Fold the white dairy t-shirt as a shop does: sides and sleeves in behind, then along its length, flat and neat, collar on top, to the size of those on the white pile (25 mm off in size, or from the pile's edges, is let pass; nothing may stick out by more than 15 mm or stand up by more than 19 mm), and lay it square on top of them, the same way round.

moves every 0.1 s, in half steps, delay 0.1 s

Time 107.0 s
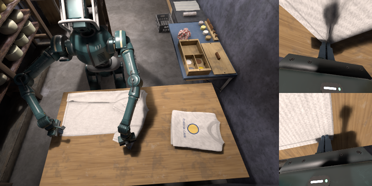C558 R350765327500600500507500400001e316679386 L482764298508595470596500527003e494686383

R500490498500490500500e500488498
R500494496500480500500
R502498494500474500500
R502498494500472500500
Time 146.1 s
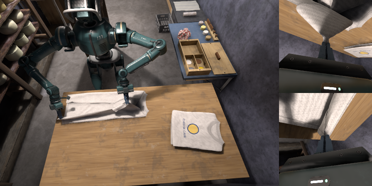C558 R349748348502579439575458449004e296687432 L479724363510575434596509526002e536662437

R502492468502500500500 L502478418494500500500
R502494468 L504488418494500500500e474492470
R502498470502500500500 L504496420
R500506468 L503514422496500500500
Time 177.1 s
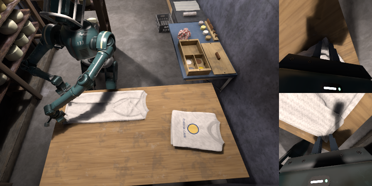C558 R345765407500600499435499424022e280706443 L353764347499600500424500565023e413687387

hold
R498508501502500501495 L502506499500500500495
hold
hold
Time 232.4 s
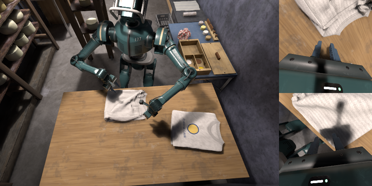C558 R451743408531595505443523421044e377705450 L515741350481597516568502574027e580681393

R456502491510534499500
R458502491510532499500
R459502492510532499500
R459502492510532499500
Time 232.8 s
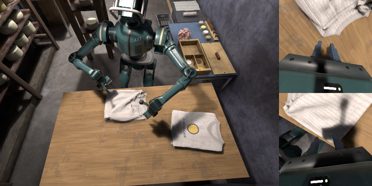C558 R441743406533594504426529440044e372703456 L515741350481597516568502574027e580681393

R461502492509530502500
R462502491509530502500
R462502491508530500500
R463502493508528500500
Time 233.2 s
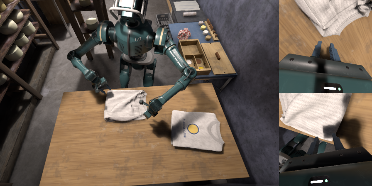C558 R433743404533594502414532461044e369702460 L515741350481597516568502574027e580681393

R463502493508526500500
R465502493508526500500
R467502494508526500500
R469502494508524500500
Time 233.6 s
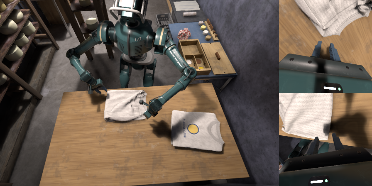C558 R425744403534594501408534482044e367700464 L515741350481597516568502574027e580681393

R469502494508522500500
R474502495506520500500
R485500498504512499500
hold
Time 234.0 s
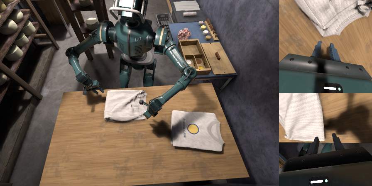C558 R419744402534594501406534498044e366699467 L515741350481597516568502574027e580681393

hold
hold
R500500500 L484516509494500493524
L468532519488500487500
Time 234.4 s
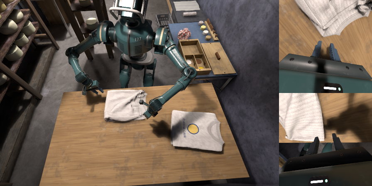C558 R419744402535594501406535499044e365699467 L514741350481597515567502574029e580681393

L459538523487500483500e469502485
L460538521487500483500e465500485
L460538521485500483500
L464538520486500485500
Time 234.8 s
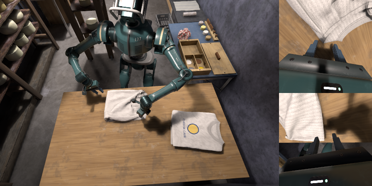C558 R418744402535594501406535499044e365699467 L506749355494600505568500574051e574682390

L475538515491500490500
L488536507
L493536506
L493534506
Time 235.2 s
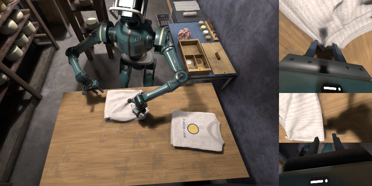C558 R418744402535594501406535499044e365699467 L501758358500600500568500574051e568685388

L495524503
L498516501
L500510500
L500510500
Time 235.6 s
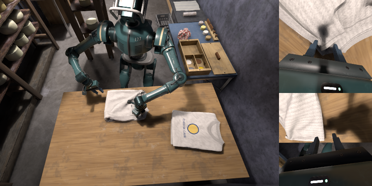C558 R419744402535594501406535499044e365699467 L500762358500600500568500574051e566688388

hold
hold
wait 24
L500502500500500500493
L498502501500500500486
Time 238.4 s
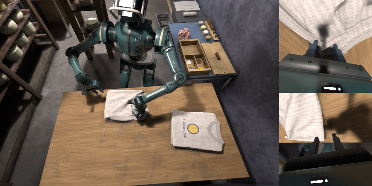C558 R418744402535594501406535499044e365699467 L500763358500600500568500574051e566688388

L496502501
L496502501502500499490
L496500501
L496500499500500500497
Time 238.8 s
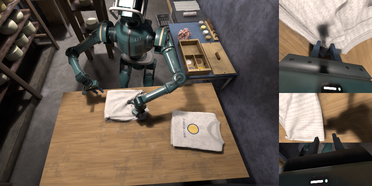C558 R418744402535594501406535499044e365699467 L500764358500600500568500574031e565688388

hold
hold
L500500500500500500494
hold
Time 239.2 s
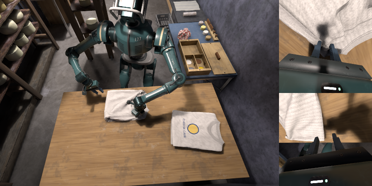C558 R418744402535594501406535499044e365699467 L499764358500600500568500574028e565688388

hold
hold
L499502498500500500492
hold
hold
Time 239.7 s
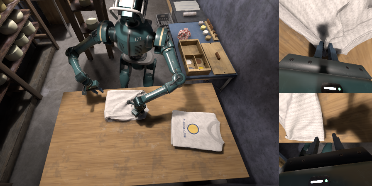C558 R418744402535594501406535499044e365699467 L499764358500600500568500574015e565688388

L500500500500500500495
hold
L500500500500500500495
L500500500500500500495
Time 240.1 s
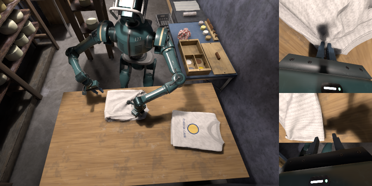C558 R418744402535594501406535499044e365699467 L499764358500600500568500574010e565688388

hold
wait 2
L500500500500500500490
hold
hold
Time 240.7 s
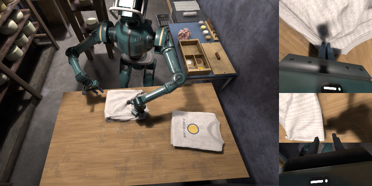C558 R418744402535594501406535499044e365699467 L499763358500600500568500574004e565688388

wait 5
L500496500
L499490498
L503486497
L508486498
L506492498
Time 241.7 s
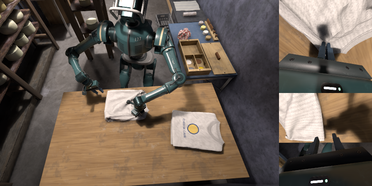C558 R418744402535594501406535499044e365699467 L499762358500600500568500574004e565688388

hold
L500500500
hold
hold
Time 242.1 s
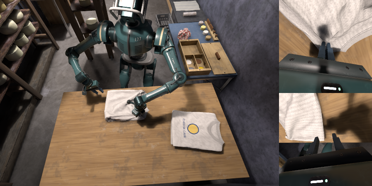C558 R418744402535594501406535499044e365699467 L500761358500600500568500574004e566687388

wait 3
L506500498
L514502496
L517502495
L520502497
L518502497
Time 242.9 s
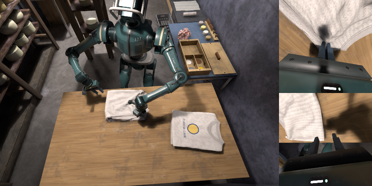C558 R418744402535594501406535499044e365699467 L502761357500600500568500574004e567687388

L515502496
L510500497
L504500499
hold
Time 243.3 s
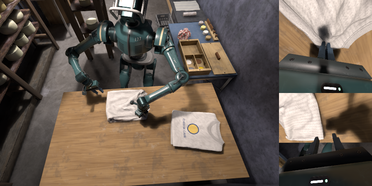C558 R418744402535594501406535499044e365699467 L505761356500600500568500574004e570687389

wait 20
L500504500500500500510
L500506500500500500522
L500506500
hold
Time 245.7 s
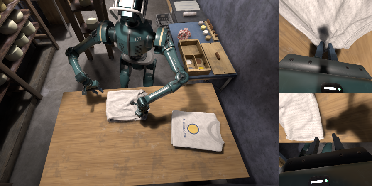C558 R418744402535594501406535499044e365699467 L505762356500600500568500574021e570687389

hold
L500498500500500500507
L500494500
L500486500500502500504
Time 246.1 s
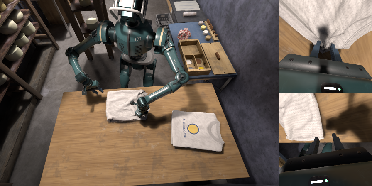C558 R418744402535594501406535499044e365699467 L505762356500600500568500574033e570687389

L498472501503510495500
L496458501506516490505
L494452500507520488500
L492452500507522488500
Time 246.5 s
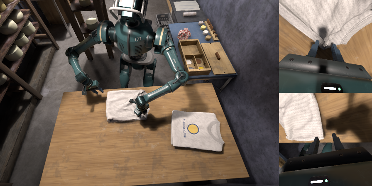C558 R418744402535594501406535499044e365699467 L505755357505600503573495568042e568684388

L484466502509522487500
L478482502508522485500
L475488500508524485500
L474488503508524485503
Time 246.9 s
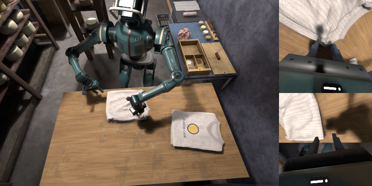C558 R418744402535594501406535499044e365699467 L501748357516598507583483553042e560681385

L476488502508524485500
L475488500509524487500
L473488501509524487500
L475490500507522488500
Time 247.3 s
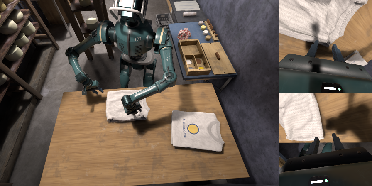C558 R418744402535594501406535499044e365699467 L495745357527596510589471536045e548679384

L485494500504514491500
hold
hold
hold
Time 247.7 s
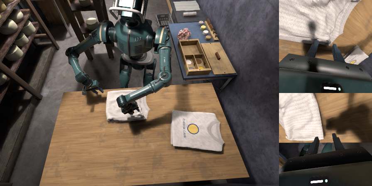C558 R419744402535594501406535499044e365699467 L493744357533594510590465527045e541679383

hold
R502500499
R506500498 B501499498
R512500499 B502497497
R516500498500498500500 L498500501 B503495495
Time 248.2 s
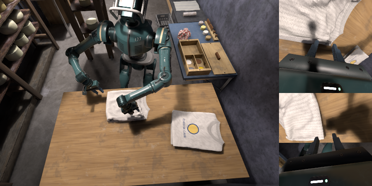C558 R419744401535594501406535499044e365699467 L492744357533594510590466527045e540679383

R520500499500496500500 B504494494
R527500499500496500500 B505493492
R532500497500496500500 B506491490
R534500496500496500500 B507490489
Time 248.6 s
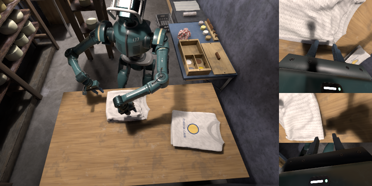C558 R419744401535594501406535499044e364700465 L486744356533594509590466525045e536679381

R539500497500496500500 B507489489
R543500497500494500500 B507488488
R545500496500494500500 B508488486
R545500496500494500500 B509488486
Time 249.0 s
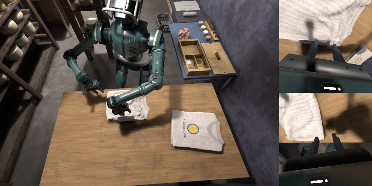C558 R419744401535594501406535498044e360702463 L476744355534594508591465522045e526679378

R549500496500494500500 B509487486
R550500497500494500500 B509486486
R548500497500494500500 B509486485
R545500496500494500500 B508487485
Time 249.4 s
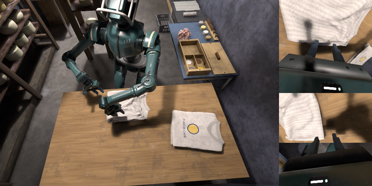C558 R419744401534594501406534498044e357705460 L463744353534594507592465518045e515679375

R546500497500496500500 B508488486
R544500497500496500500 B508488487
R542500498500494500500 B508488488
R538500497 B507489488
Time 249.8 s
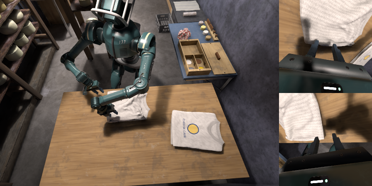C558 R419744401534594501406534499044e354707457 L451744352534594505593465514045e504679372

R536498497500496500500 B506491489
R531498497500496500500 B506492491
R525500497500496500500 B505493493
R519500498 B504494494
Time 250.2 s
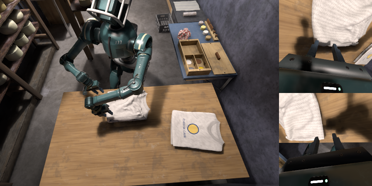C558 R419744401534594501406534499044e352708455 L442744352534594504593465511045e495679370

R515500499 B503496495
R511500499500498500500 B502497497
hold
hold
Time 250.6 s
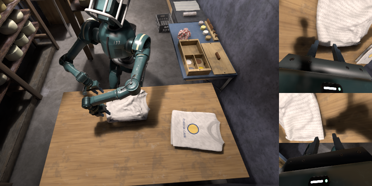C558 R419744401534594501406534498044e351708454 L439744352534594504593465510045e491679369

hold
R517516503499498507500 L497516499499500507500
R531532505498494514500 L494532501499502516500
R537538507498492519500 L496538500498502519500
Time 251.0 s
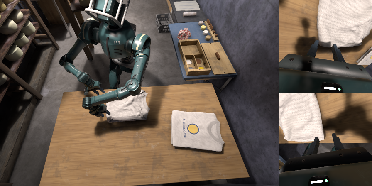C558 R421747401531595501405531497044e352709453 L438747352531595503595469510045e492679369

R537538507498494519500 L495538498498500519500
R537538507499494516500 L493536499500500518500
R534536506499494516500 L494536501499502516500
R520532504 L496530500498502510500
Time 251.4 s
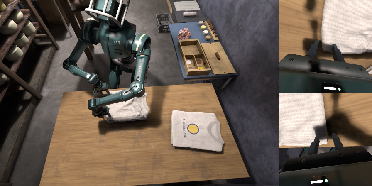C558 R429755403518598502402518492044e360711447 L437755352518598502598482510045e498683368

R507526501 L498524501
R500526500500500500500 L500522500
R500522500 L500520500
R500514500 L500512500
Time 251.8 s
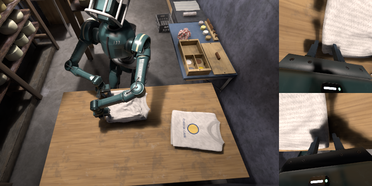C558 R431761403515599501402515491044e363713446 L437760352515599501598485509045e499686369

hold
hold
L500500500
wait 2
R500504500 L500504500
R500508500 L500508500
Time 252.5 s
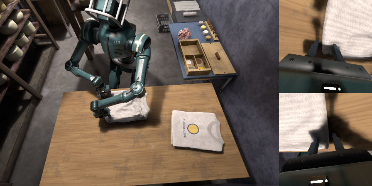C558 R431762403515599501402515491044e363714446 L437761352515599501598485509045e498687369

R500510500 L500510500
R500510500 L500508500
L500506500
hold
